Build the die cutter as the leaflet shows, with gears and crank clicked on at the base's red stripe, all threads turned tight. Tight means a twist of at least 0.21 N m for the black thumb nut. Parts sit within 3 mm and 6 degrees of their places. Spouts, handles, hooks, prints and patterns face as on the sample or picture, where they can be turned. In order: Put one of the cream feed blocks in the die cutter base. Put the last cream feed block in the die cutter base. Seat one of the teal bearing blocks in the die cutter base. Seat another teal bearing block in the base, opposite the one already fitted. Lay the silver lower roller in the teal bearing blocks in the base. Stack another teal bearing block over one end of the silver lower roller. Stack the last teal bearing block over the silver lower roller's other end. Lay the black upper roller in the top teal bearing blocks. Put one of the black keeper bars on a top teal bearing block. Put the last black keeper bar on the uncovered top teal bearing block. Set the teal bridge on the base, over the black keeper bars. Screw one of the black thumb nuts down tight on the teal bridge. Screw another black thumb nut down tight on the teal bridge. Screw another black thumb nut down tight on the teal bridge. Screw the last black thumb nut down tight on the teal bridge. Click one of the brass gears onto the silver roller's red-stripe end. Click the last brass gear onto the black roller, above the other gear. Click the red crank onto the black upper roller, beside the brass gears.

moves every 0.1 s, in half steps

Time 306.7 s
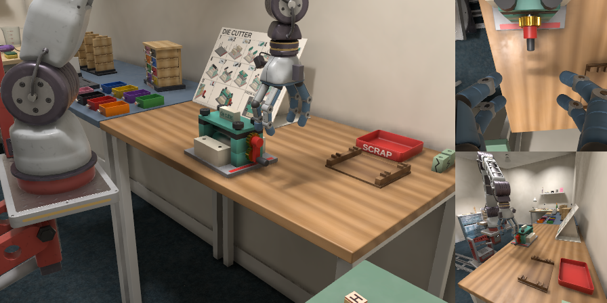C522 R530576481499600500580500560077t519453647i518546647m482545646r482455646e454456473

done
